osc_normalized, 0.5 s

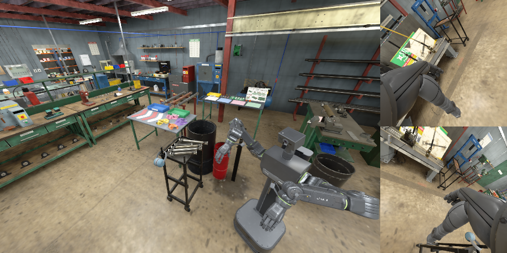R 489 -219 1286, 0 0 -100, 100 0 0, 81, tips 13 -10 103, 18 89 104, 3 90 105, -11 90 102, -24 88 86. L 550 165 1205, 0 0 -100, -100 0 0, 81, tips 13 10 103, 18 -89 104, 3 -90 105, -11 -90 102, -24 -88 86. Base. Camera 1073 264 1990, -46 -73 -51, -84 55 -2

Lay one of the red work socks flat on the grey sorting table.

[0.000, 0.000, 0.000, 0.000, 0.000, 0.000, -1.00, 0.000, 0.000, 0.000, 0.000, 0.000, 0.000, 0.000, 0.000, 0.000, 0.000, 0.000, 0.000, 0.000, 0.000, 0.000, 0.000, 0.000, 0.000, 0.000, 0.000, 0.000, -1.00, 0.000, 0.000, 0.000, 0.000, 0.000, 0.000, 0.000, 0.000, 0.000, 0.000, 0.000, 0.000, 0.000, 0.000, 0.000, 0.819, 0.061, -0.136]
